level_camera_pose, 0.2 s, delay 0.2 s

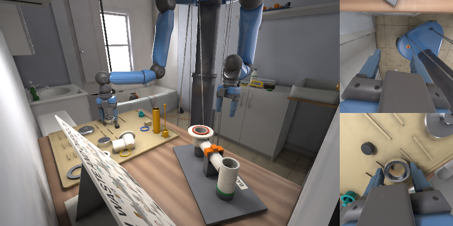R -344 379 825, 0 100 0, -100 0 -9, 62. L 262 298 710, -6 99 -10, -54 5 84, 70. Base. Camera 1268, 0 39 92, 100 1 0
R414595456500600500400500491062 L565574427494599490446505584070 B500500500

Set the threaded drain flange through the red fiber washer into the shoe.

R414594456500600500400500491046
